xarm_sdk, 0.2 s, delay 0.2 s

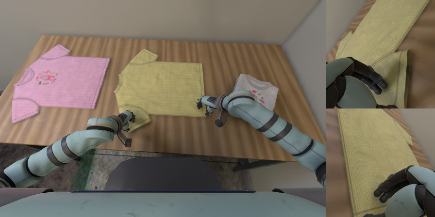R 396 -179 28, 0 0 -100, 80 60 0, 30, tips 13 18 104, 18 60 105, 4 61 105. L 327 140 26, 0 0 -100, -96 30 0, 29, tips 13 -19 104, 18 -60 105, 4 -60 106. Base. Head 0 58. Camera 96 0 609, 47 0 -88, 0 -100 0
right.set_servo_cartesian([396.2, -179.4, 28.3, -179.9, -0.3, 126.7])
right.set_gripper_position(313)
right.move_thumb(12.7, 18.1, 104.4)
right.move_index(17.7, 60.3, 105.4)
right.move_middle(3.6, 60.5, 105.1)
left.set_servo_cartesian([327.4, 140.5, 26.3, 180.0, 0.0, -107.2])
left.set_gripper_position(301)
left.move_thumb(12.7, -19.0, 104.4)
left.move_index(17.7, -59.9, 105.4)
left.move_middle(3.6, -60.4, 105.6)
base.move(0.0, 0.0, 0.0)
head.move(0.0, 57.9)

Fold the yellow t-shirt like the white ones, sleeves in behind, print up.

right.set_servo_cartesian([397.3, -179.1, 22.5, -180.0, -0.2, 126.7])
right.set_gripper_position(317)
right.move_thumb(12.9, 17.6, 104.5)
right.move_index(17.7, 60.5, 105.4)
right.move_middle(3.5, 60.2, 105.4)
left.set_servo_cartesian([327.7, 140.3, 22.1, 180.0, 0.0, -107.2])
left.set_gripper_position(315)
left.move_thumb(12.4, -18.0, 104.7)
left.move_index(17.6, -60.8, 104.9)
left.move_middle(3.6, -61.1, 104.8)
